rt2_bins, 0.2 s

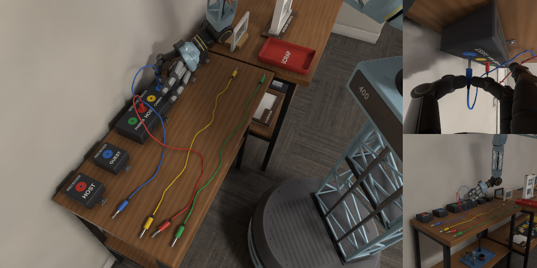R 630 -481 108, 85 26 -46, -29 96 0, 6, tips 0 -18 158, 30 94 177, 0 12 161, -30 94 177. Base. Camera 641 334 856, -12 -58 -81, -98 21 0

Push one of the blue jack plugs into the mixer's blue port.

0 128 128 126 128 128 128 255 128 128 128 128 128 128 128 128 128 128 128 128 128 128 128
